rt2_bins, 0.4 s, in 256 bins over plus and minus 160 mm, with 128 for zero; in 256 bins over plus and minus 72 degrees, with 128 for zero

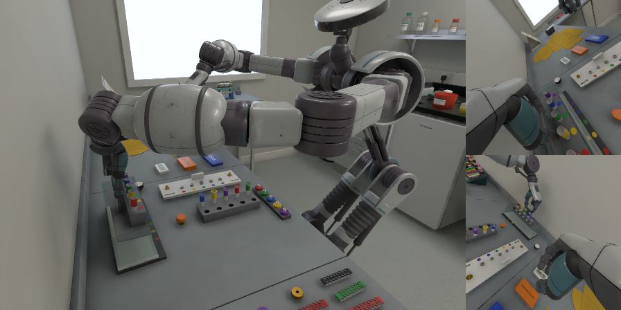R 681 -101 245, 0 0 -100, 82 57 0, 20, tips 21 38 153, 34 78 154, 9 79 154. L 911 316 160, 8 4 -100, -33 94 1, 22, tips 21 -28 153, 23 -85 155, 9 -56 79. Base. Camera 704 1021 544, -15 -90 -40, -99 16 1

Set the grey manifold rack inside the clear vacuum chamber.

0 128 128 128 128 128 128 212 128 128 128 128 128 128 128 128 128 130 128 91 128 130 128 239 128 128 128 128 128 128 128 128 128 128 128 128
